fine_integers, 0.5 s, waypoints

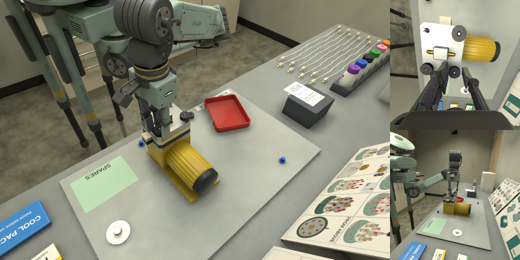R 603 -216 181, 0 0 -100, 99 -14 0, 30. Base. Camera 879 -473 574, -38 56 -74, 81 58 2
60343,-21591,18077,-23690,-20607,-28,3041,0,0,0

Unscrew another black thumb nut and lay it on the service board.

60250,-21497,18119,-10958,-29392,-11,1765,-8,5,0
